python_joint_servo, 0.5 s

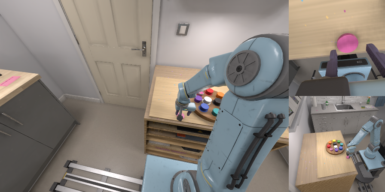R joints -8 15 2 131 -11 39 -3, 411 63 47, 0 0 -100, 8 -100 0, 57. Torso joints 455. Base. Camera 19 199 583, 67 12 -73, 18 -98 0
arm.servo_j([-0.143, 0.270, 0.039, 2.285, -0.198, 0.681, -0.053])
arm.gripper.move(0.057)
torso.move(0.455)
base.move(0.000, 0.000, 0.000)

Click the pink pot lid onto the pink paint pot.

arm.servo_j([-0.147, 0.311, 0.039, 2.296, -0.185, 0.620, -0.032])
